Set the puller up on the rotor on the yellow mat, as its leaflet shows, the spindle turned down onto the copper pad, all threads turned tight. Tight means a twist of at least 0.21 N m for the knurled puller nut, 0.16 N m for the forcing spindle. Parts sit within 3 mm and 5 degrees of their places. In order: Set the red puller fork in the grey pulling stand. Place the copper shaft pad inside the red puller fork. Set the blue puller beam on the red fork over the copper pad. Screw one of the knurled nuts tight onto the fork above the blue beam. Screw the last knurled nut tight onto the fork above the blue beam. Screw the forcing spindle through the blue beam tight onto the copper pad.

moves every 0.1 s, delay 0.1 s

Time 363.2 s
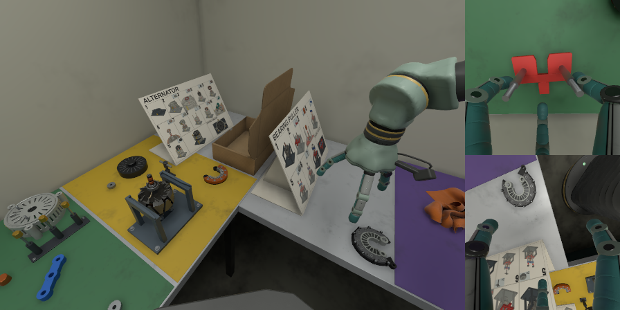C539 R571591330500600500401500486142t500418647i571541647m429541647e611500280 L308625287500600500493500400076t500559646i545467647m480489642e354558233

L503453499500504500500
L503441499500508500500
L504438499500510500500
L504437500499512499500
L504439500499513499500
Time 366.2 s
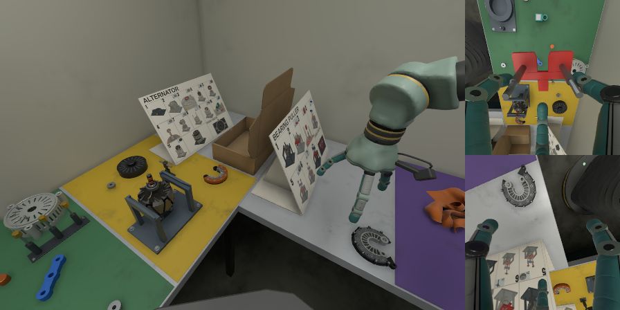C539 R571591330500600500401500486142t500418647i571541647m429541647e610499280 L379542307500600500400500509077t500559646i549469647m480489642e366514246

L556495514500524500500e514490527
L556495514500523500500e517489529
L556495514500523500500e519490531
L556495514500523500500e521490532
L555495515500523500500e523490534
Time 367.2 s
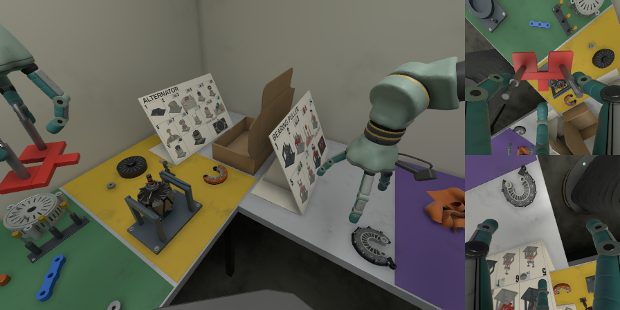C539 R571591330500600500401500486142t500418647i571541647m429541647e610499280 L426541319500600500430500571077t500559646i549469647m480489642e384506271

L555495514500521500500e537492533
L555496514500520500500e539493532
L555498514500520500500e541494530
L552505513500519500500e538499529
L548516512500519500500e533507529
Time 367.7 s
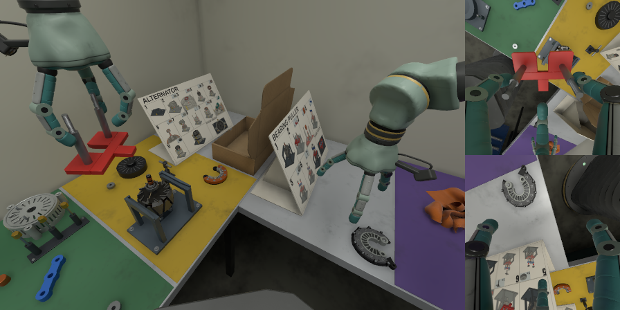C539 R571591330500600500401500486142t500418647i571541647m429541647e610499280 L450541326500600500455500589077t500559646i549469647m480489642e400504284

L540529509500518500500e524517528
L532539507501517500500e516524527
L523546505501516500500e508529524
L516549503501516500500e504531522
L511552502500515500500e501533519
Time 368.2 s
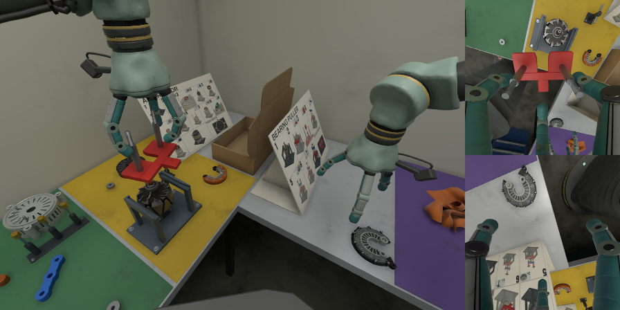C539 R571591330500600500401500486142t500418647i571541647m429541647e610499280 L465556330500600500479500598077t500559646i549469647m480489642e406514295

L508552501500514500500e499534517
L506552500500513500500e499533515
L504548499501512500500
L502540499501509501500
L500530498501507501500
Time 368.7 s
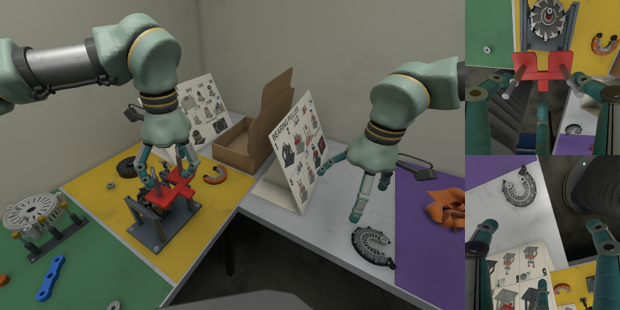C539 R571591330500600500401500486142t500418647i571541647m429541647e610499279 L469580331500600500500500600077t500559646i549469647m480489642e405528301

L499523498500505501500
L499519498500504500500
L499512498
L499504499501501500500
hold
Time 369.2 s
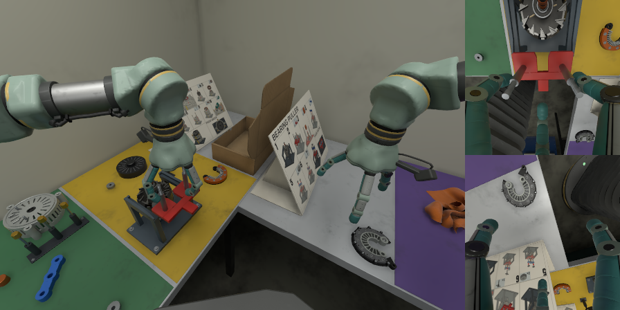C539 R571591330500600500401500486142t500418647i571541647m429541647e610499279 L469590331500600499506501600077t500559646i549469647m480489642e404533302

hold
hold
hold
hold
L498497498
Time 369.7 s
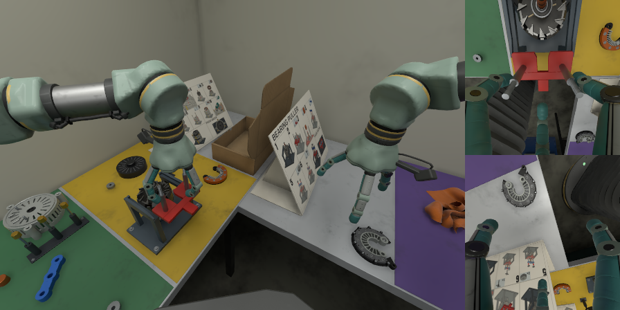C539 R571591330500600500401500486142t500418647i571541647m429541647e610499280 L469590331500600500506500600077t500559646i549469647m480489642e404533302

L497497497
hold
hold
hold
L499501499501502501500
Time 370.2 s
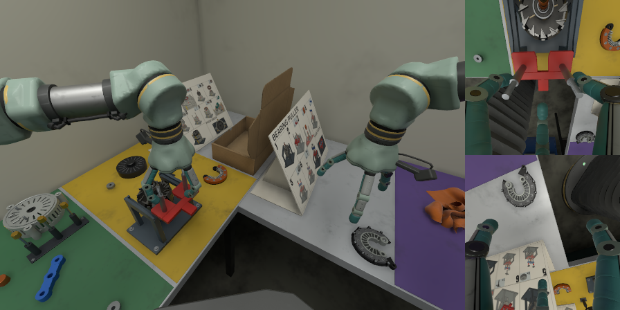C539 R571591330500600500401500486142t500418647i571541647m429541647e610499280 L468590331500600500506500600077t500559646i549469647m480489642e404533302

L498505500501503501500
L494508502501504501500
L490506504500503500500
L486503507500502500500
L483500509
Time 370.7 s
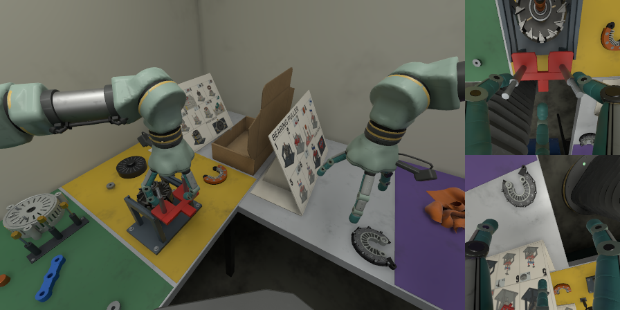C539 R571591330500600500401500486142t500418647i571541647m429541647e610499280 L466594332500600500510500599077t500559646i549469647m480489642e402535302

L481499511
L480499511
L480499511
L480498511
L480498511
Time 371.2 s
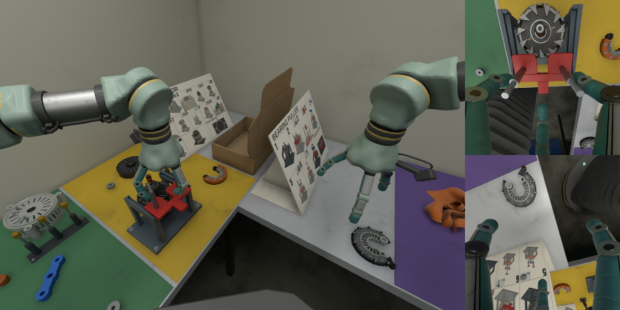C539 R571591330500600500401500486142t500418647i571541647m429541647e610499280 L459594337500600500511500599077t500559646i548469647m480489642e398535300

L480498512
L480498511
L481498511
L482498510
L484498509
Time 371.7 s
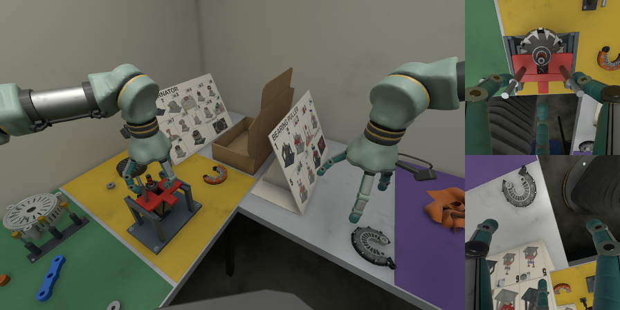C539 R571591330500600500401500486142t500418647i571541647m429541647e610499280 L451594343500600500511501599077t500559646i548469647m480489642e396535298

L487498507
L490498505
hold
hold
hold
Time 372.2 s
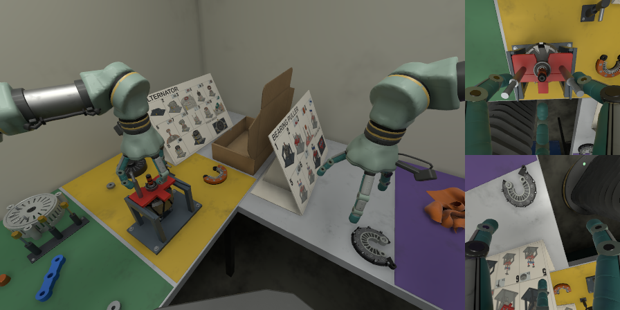C539 R571591330500600500401500486142t500418647i571541647m429541647e610499280 L447594346500600500510500599077t500559646i548469647m480489642e395535298

L499497499
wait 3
Lt499482500i484521497
L498500500t500493500i493508500
Lt500501500i501500500
Lt500502500i502500500m498499500
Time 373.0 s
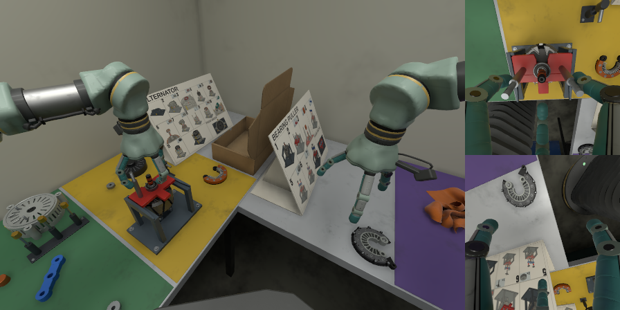C539 R571591330500600500401500486142t500418647i571541647m429541647e610499280 L446594346500600500511500599078t500559646i548467647m480489642e395535298

L498499499t500503500i504500500m497498500
L498499499t500504500i504499501m496497501
Lt500509500i510497500m483490503
L499498499t500509500i511497500m472484504
L499493499t500503500i506499500m471483503
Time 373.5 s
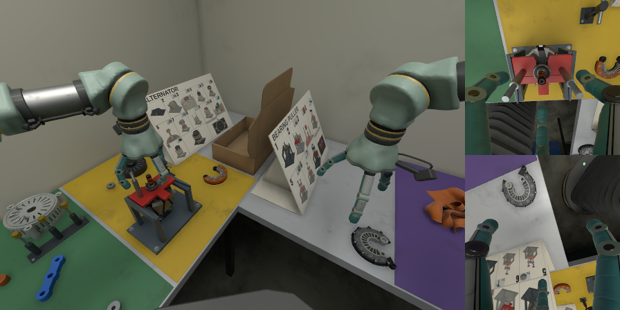C539 R571591330500600500401500486142t500418647i571541647m429541647e610499280 L446594346500600500511500599103t500569647i558464647m464479646e395535298

L499487499t500497500i500501500m480488501
L499478498i497503500m490494500
L500472498m495498499
L500466499t500499500i498502500
L500465499
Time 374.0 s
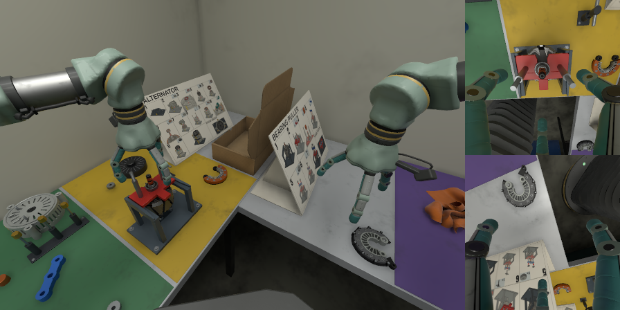C539 R571591330500600500401500486142t500418647i571541647m429541647e610499280 L446586346500600500511500599116t500566647i558467647m444468647e396529296

L500474499
hold
hold
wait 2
L499499498
L496492496t500492500i494504499m508504500
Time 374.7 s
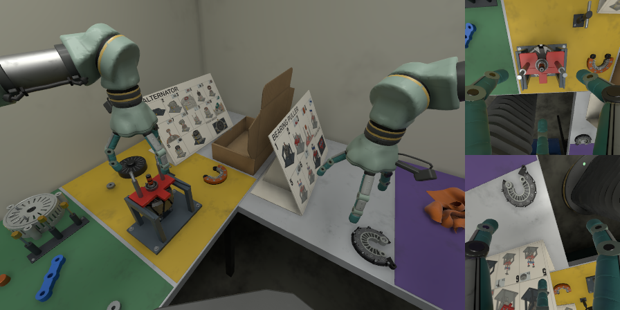C539 R571591330500600500401500486142t500418647i571541647m429541647e610499280 L446579346500600500511500599116t500566647i557467647m443468646e397525296

L490478494500499500500t500488500i491505499m511506500
L478473488500497500500i490506500m511506500
L463481480500496500500t500494500i489506500m511506500
L450498473500495500500t500496500i489506500m511506500
L444512470500494500500t500496500i489506500m511506500
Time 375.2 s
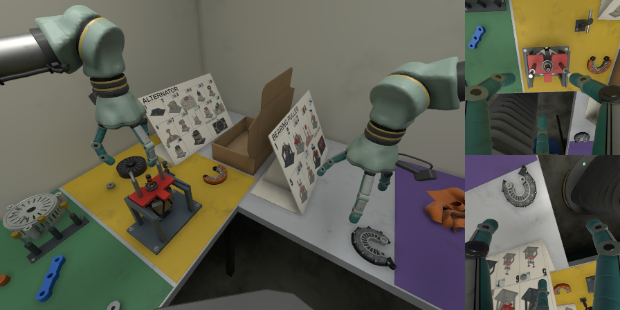C539 R571591330499600500401499486142t500418647i571541647m429541647e610499280 L438573342499600500508500600087t500554647i544475646m457475646e389522288

L443519471500493500500t500494500i490506500m510506500
L444522471500493500500t500491500i490506500m510506500
L445523472500493500500t500488500i490506500m510506500
L446523471500492500500t500488500i491505500m504502500
L446524471500492500500t500488500i496502500m504502500
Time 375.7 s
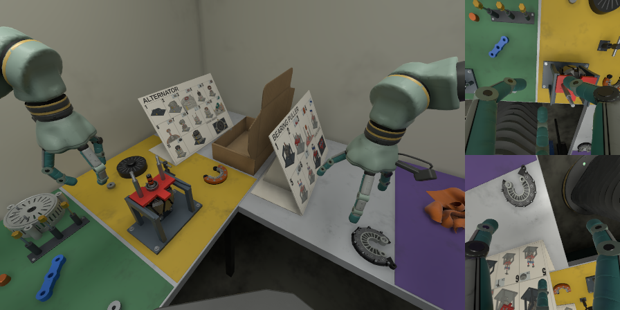C539 R571591330500600500401500486142t500418647i571541647m429541647e610499280 L414581331500600501498499600055t500541647i529483647m472484646e371530272

L446524471499492500500t500494500i499500500m501500500
L446524471499492500500t500496499i494504498m508505498
L446523471500492500500t500497500i498501500m502501500
L446523471500492500500t500496499i496503499m503502499
L446523471500492500500t500490497i490506496m509505496
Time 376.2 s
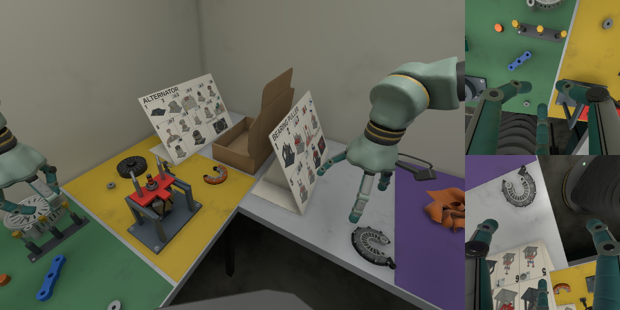C539 R571591330500600500401500486142t500418647i571541647m429541647e610499280 L390592319500600500485500599040t500531646i523487646m477487646e359539253

L446524472500492501500t500499500i499500500m501500500
L447524472500492501500t500496499i495503498m505503498
L448526472500493501500t500503502i506496503m494497503
L449529473500493500500
L455534476500494500500
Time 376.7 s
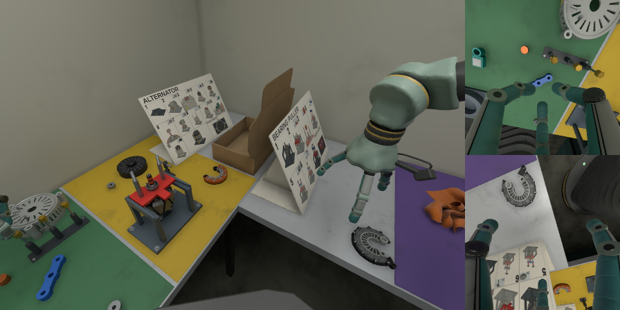C539 R571591330500600500401500486142t500418647i571541647m429541647e610500280 L367603308500600500474500597033t500526646i520488645m480488645e354548237

L463539480500495500500
L475538486500496501500
L486533491
L494523496
L499512498
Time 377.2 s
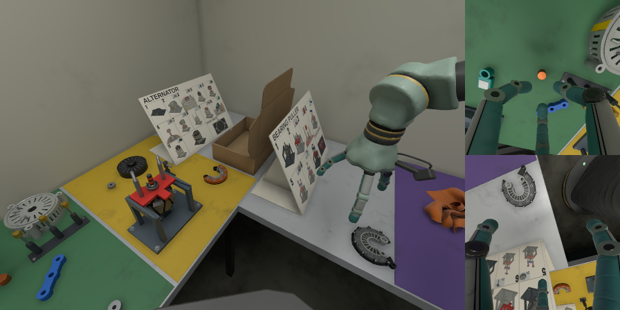C539 R571591330500600500401500486142t500418647i571541647m429541647e610500281 L354619301500600500468500595039t500528647i524486647m476486647e353553231

hold
hold
hold
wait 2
L502498500
hold
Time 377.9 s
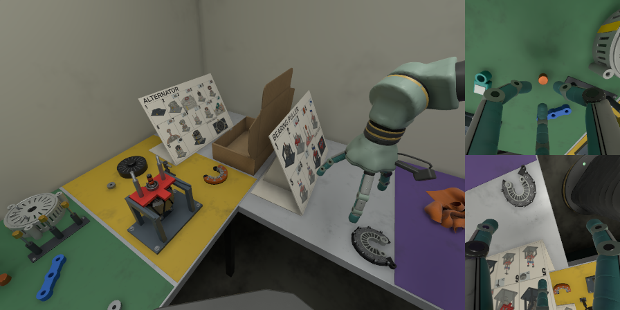C539 R571591330500600500401500486142t500418647i571541647m429541647e610499280 L354621301500600500468500595039t500528647i524486647m476486647e353554231

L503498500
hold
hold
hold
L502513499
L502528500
